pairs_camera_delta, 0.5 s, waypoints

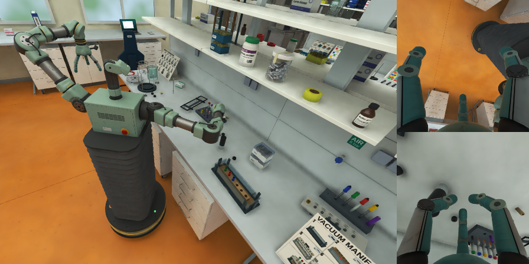R 116 23 1359, -8 73 68, -59 -58 56, 27, tips 0 -21 146, 19 11 146, -19 11 146. L -757 -444 1232, -11 76 64, 99 14 0, 142, tips 0 82 147, 71 -41 147, -71 -41 147. Base. Camera 1903, 11 -76 -64

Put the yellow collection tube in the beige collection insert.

R: position x=-46 y=-144 z=+162 rotation rx=+2.2 ry=-21.6 rz=-20.2 grip=+1 thumb thumb_x=+0 thumb_y=+0 thumb_z=+0 index index_x=+0 index_y=+0 index_z=+0 middle middle_x=+1 middle_y=-1 middle_z=+0 | L: position x=+0 y=+0 z=+0
